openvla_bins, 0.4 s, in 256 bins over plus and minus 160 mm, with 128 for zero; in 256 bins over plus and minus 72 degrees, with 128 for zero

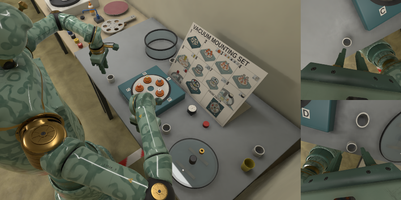R -13 136 841, 6 58 81, 90 32 -30, 58. L -233 -159 1029, 6 58 81, -18 81 -56, 30. Base. Camera 842, -6 -58 -81

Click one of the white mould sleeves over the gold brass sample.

129 135 134 128 128 128 136 128 128 128 128 128 128 70 128 128 128
